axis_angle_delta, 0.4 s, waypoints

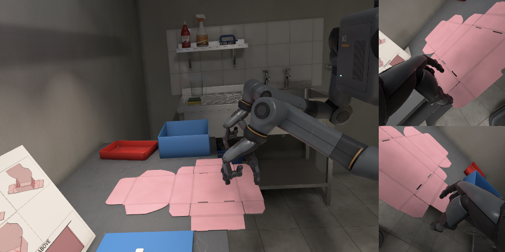R 447 -242 88, -14 -2 -99, 99 8 -14, 46, tips 17 4 124, 27 89 125, 6 44 75, -13 40 67. L 447 107 87, -13 1 -99, -99 11 13, 46, tips 16 -4 124, 27 -89 125, 6 -44 75, -13 -40 67. Base. Camera 473 933 469, 13 -96 -25, -99 -12 -7

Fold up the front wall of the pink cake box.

right position: 0.6 0.1 -0.3; rotation: -0.12 0.99 0.03 0.5; thumb: 0.0 0.0 0.0; index: 0.0 0.0 0.0; middle: 0.0 0.0 0.0; ring: 0.0 0.0 0.1
left position: 0.6 0.0 -0.3; rotation: -0.12 0.99 0.01 0.5; gripper: 4.6; thumb: 0.0 0.0 0.0; index: 0.0 0.0 0.0; middle: 0.0 0.0 0.1; ring: 0.0 0.0 0.0
base: 0.1 0.0 0.2
